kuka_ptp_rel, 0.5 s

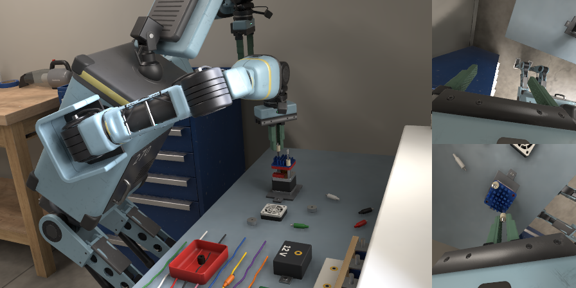R joints 144 -1 -99 81 -69 84 130, 483 81 134, 0 0 -100, -78 -63 0, 11. L joints 58 125 10 113 -45 105 -155, 309 417 342, 0 0 -100, 0 -100 0, 110. Torso joints 283. Base. Camera 783 -1174 599, -34 88 -33, 94 33 -9

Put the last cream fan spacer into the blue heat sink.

R: PTP_REL {A1 -1.03, A2 0.03, A3 -0.80, A4 0.65, A5 -0.94, A6 -1.15, A7 0.43}
R: GRIP(7.7)
